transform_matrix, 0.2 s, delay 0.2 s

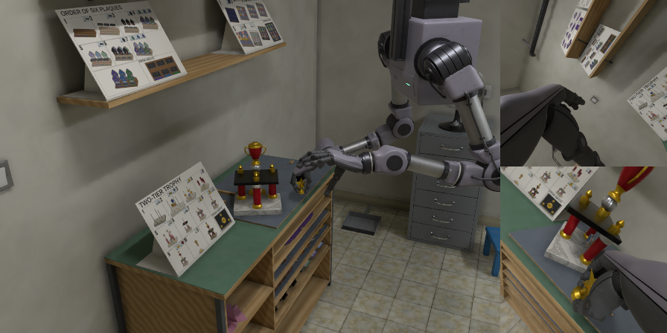R 365 -364 82, -1 1 -100, 95 -30 -1, 20, tips 16 28 125, 22 64 126, 5 62 125, -12 43 55, -28 40 51. L 421 285 427, 76 4 -65, -65 20 -74, 96, tips 15 12 123, 26 -105 124, 5 -106 125, -16 -106 122, -40 -102 103. Base. Camera 631 1497 975, -2 -92 -38, -100 4 -4
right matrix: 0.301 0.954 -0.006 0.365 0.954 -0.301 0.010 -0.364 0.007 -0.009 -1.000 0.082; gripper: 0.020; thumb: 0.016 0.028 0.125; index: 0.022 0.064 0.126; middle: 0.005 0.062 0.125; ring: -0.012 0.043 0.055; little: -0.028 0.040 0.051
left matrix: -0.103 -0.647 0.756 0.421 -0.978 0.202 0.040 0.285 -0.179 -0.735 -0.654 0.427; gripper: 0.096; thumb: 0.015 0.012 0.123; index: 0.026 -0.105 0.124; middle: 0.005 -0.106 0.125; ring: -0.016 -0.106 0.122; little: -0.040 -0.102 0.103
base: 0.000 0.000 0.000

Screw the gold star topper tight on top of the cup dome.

right matrix: 0.301 0.954 -0.007 0.364 0.954 -0.301 0.010 -0.363 0.008 -0.010 -1.000 0.081; gripper: 0.005; thumb: 0.018 0.049 0.118; index: 0.021 0.051 0.122; middle: 0.005 0.053 0.122; ring: -0.012 0.042 0.056; little: -0.027 0.040 0.051
left matrix: -0.103 -0.647 0.755 0.420 -0.978 0.203 0.040 0.286 -0.179 -0.735 -0.654 0.427
base: -0.016 0.063 -0.002
